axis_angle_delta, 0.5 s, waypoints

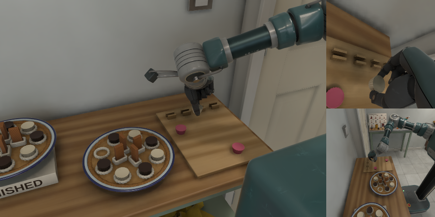R 582 -134 75, -8 -20 -98, 87 -49 3, 13, tips 15 28 124, 15 67 125, 7 44 70, -10 41 63, -21 40 57. Base. Camera 0 232 528, 76 -33 -56, -40 -92 0

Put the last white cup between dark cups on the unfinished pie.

position: -1.3 10.6 4.8; gripper: 0.0; thumb: 0.1 1.1 -0.3; index: 0.1 -1.0 -0.3; middle: 0.0 0.0 -0.6; ring: 0.0 0.0 -0.5; little: 0.0 0.0 -0.3
base: 0.0 0.0 0.0
